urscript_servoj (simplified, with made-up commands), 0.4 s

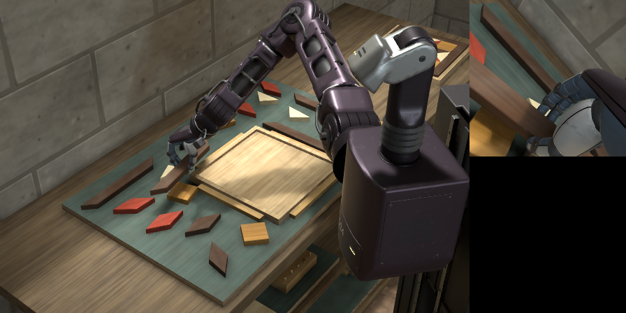R joints 6 110 -46 115 38 -37 97, 359 -494 911, 0 0 -100, 77 -64 0, 23, tips 13 20 104, 20 56 105, 5 56 105, -8 34 48, -18 34 44. Torso joints 670. Base. Camera 474 848 1924, -14 -79 -60, -98 18 -1
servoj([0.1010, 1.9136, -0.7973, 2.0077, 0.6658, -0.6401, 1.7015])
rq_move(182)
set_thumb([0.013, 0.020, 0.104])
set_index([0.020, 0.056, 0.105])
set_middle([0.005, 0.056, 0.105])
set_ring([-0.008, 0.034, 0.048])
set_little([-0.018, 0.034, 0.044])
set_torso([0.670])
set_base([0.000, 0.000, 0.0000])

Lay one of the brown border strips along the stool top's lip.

servoj([0.0967, 1.9089, -0.7796, 2.0159, 0.6714, -0.6601, 1.6961])
rq_move(229)
set_thumb([0.014, 0.033, 0.101])
set_index([0.019, 0.049, 0.104])
set_middle([0.005, 0.050, 0.103])
set_base([-0.046, -0.033, -0.1542])
